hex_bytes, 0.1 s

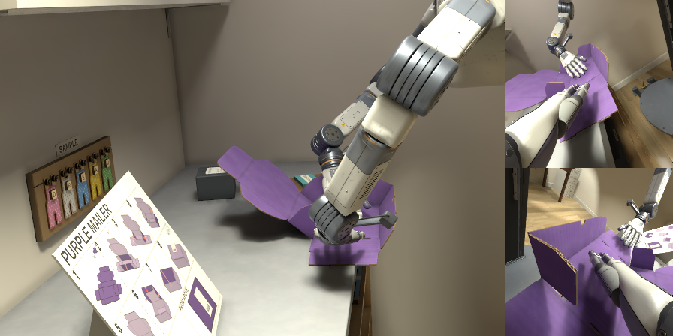R 206 549 1625, 6 100 -4, 7 -4 -100, 30, tips 55 104 74, 26 143 97, 4 154 101, -18 144 98, -40 123 85. L 151 544 1297, 3 97 23, -11 24 -97, 30, tips 55 -104 75, 27 -143 97, 4 -153 102, -18 -145 98, -40 -122 85. Base. Camera 1335, -2 23 97, 100 8 0

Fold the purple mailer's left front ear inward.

800800800800800800D778008008008008008008008008008008008008008008008B08B57C88047F67CCB0C800800800800800800800800800800800800800800800800800800
